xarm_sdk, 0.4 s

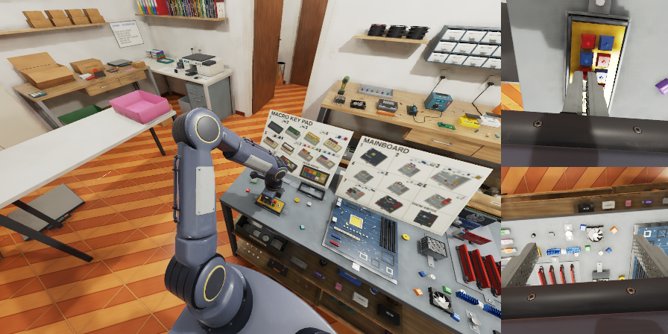R 316 -478 267, 0 0 -100, 0 100 0, 110. L 450 174 39, 0 0 -100, 100 -1 0, 4. Base. Camera 42 40 694, 60 35 -71, 50 -86 0
right.set_servo_cartesian([316.2, -477.8, 267.2, 179.9, -0.2, 179.9])
right.set_gripper_position(850)
left.set_servo_cartesian([449.7, 174.4, 39.4, 179.8, -0.1, 89.7])
left.set_gripper_position(30)
base.move(0.0, 0.0, 0.0)

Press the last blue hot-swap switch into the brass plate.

right.set_servo_cartesian([320.1, -475.9, 262.3, 179.7, 0.3, 181.2])
right.set_gripper_position(541)
left.set_servo_cartesian([449.2, 174.1, 47.3, 179.8, 0.1, 89.6])
left.set_gripper_position(138)
base.move(0.1, 0.0, 0.0)
